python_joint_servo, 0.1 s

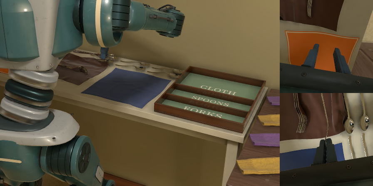R joints 68 27 -79 86 72 -78 -19, 513 -74 71, 9 17 -98, 97 -25 4, 4. L joints 65 42 -70 90 72 -93 -71, 501 232 92, -1 1 -100, -91 41 1, 36. Torso joints 376. Base. Camera -992 -493 719, 87 16 -46, 18 -98 1
right.servo_j([1.188, 0.470, -1.386, 1.494, 1.254, -1.354, -0.333])
right.gripper.move(0.004)
left.servo_j([1.129, 0.739, -1.216, 1.562, 1.250, -1.622, -1.237])
left.gripper.move(0.036)
torso.move(0.376)
base.move(0.000, 0.000, 0.000)

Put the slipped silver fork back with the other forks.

right.servo_j([1.175, 0.462, -1.400, 1.574, 1.169, -1.314, -0.259])
